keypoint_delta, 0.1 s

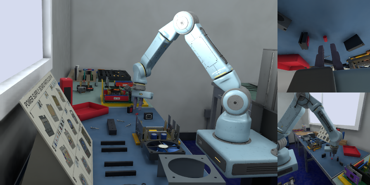R 5 371 1344, -11 96 -25, 91 -1 -42, 16. Base. Camera 411, 1 21 98, 100 -6 0

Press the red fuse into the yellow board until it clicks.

R508504519485487468485487468 B500500500
